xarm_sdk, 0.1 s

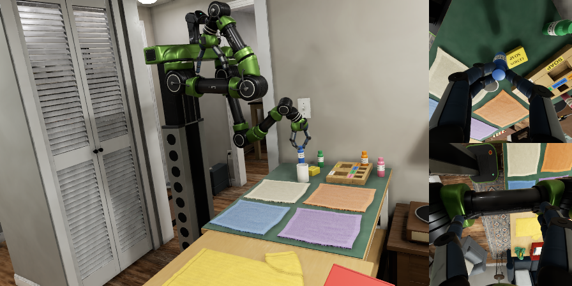R 262 -208 1441, 0 0 -100, 100 0 0, 126, tips 0 -75 146, 12 74 147, -12 74 147. L 495 212 981, -1 0 -100, 79 61 0, 14, tips 0 15 145, 12 -16 146, -12 -15 146. Base. Camera 1072 -1461 1437, -54 81 -22, 84 53 -12
right.set_servo_cartesian([262.5, -207.9, 1441.3, -179.9, 0.1, 90.0])
right.set_gripper_position(850)
right.move_thumb(0.0, -74.9, 145.6)
right.move_index(11.5, 73.6, 146.7)
right.move_middle(-11.5, 73.6, 146.7)
left.set_servo_cartesian([494.8, 211.9, 981.5, -179.9, -0.4, 127.6])
left.set_gripper_position(91)
left.move_thumb(0.0, 15.0, 144.6)
left.move_index(11.5, -16.3, 146.5)
left.move_middle(-11.5, -15.1, 146.2)
base.move(0.0, 0.0, 0.0)

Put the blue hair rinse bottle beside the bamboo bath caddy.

right.set_servo_cartesian([262.3, -207.9, 1441.3, -179.8, 0.1, 90.0])
left.set_servo_cartesian([546.2, 234.4, 982.6, -180.2, -0.4, 127.6])
left.set_gripper_position(0)
left.move_thumb(0.0, 5.9, 141.4)
left.move_index(11.5, -7.8, 143.5)
left.move_middle(-11.5, -8.6, 143.9)
base.move(-0.1, 0.0, 0.0)
